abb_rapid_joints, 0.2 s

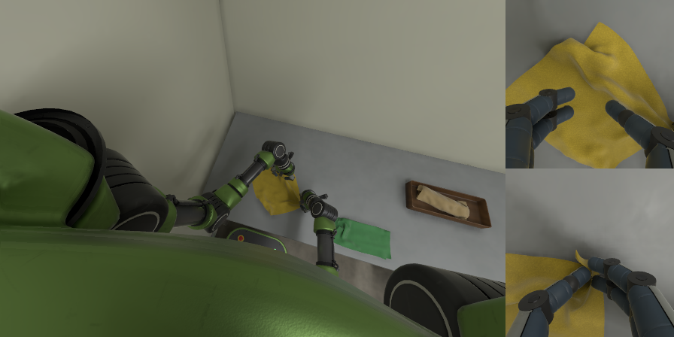R joints -6 -22 99 29 -40 134, 381 -158 834, 9 0 -100, -82 -57 -7, 0, tips 0 -7 146, 12 7 148, -12 8 147. L joints -23 7 82 38 -80 93, 475 -14 887, 9 1 -100, -26 -97 -3, 34, tips 0 26 145, 12 -25 147, -12 -25 146. Torso joints 781. Base. Head 18 66. Camera 89 18 1764, 39 13 -91, 30 -95 0
T_ROB_R: MoveAbsJ [-5.7,-21.6,99.4,28.7,-40.3,133.8], vmax, fine, tool0;
T_ROB_R: g_MoveTo 0.0;
T_ROB_R: Set_thumb [0.0,-7.4,146.1];
T_ROB_R: Set_index [11.5,6.5,147.9];
T_ROB_R: Set_middle [-11.5,7.6,146.6];
T_ROB_L: MoveAbsJ [-23.2,7.3,81.7,37.8,-80.4,92.9], vmax, fine, tool0;
T_ROB_L: g_MoveTo 34.1;
T_ROB_L: Set_thumb [0.0,26.3,145.3];
T_ROB_L: Set_index [11.5,-24.7,146.6];
T_ROB_L: Set_middle [-11.5,-25.0,146.3];
Set_torso [781.5];
Set_base [0.0,0.0,0.0];
Set_head [17.8,65.6];

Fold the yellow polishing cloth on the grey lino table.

T_ROB_R: MoveAbsJ [-5.8,-21.7,99.4,28.7,-40.2,133.9], vmax, fine, tool0;
T_ROB_R: g_MoveTo 0.5;
T_ROB_R: Set_thumb [0.0,3.1,141.2];
T_ROB_R: Set_index [11.5,-3.8,143.5];
T_ROB_R: Set_middle [-11.5,1.0,143.8];
T_ROB_L: MoveAbsJ [-22.1,15.1,70.5,38.9,-81.1,90.6], vmax, fine, tool0;
T_ROB_L: g_MoveTo 34.5;
T_ROB_L: Set_thumb [0.0,26.6,145.6];
T_ROB_L: Set_index [11.5,-24.9,146.6];
T_ROB_L: Set_middle [-11.5,-25.1,146.2];
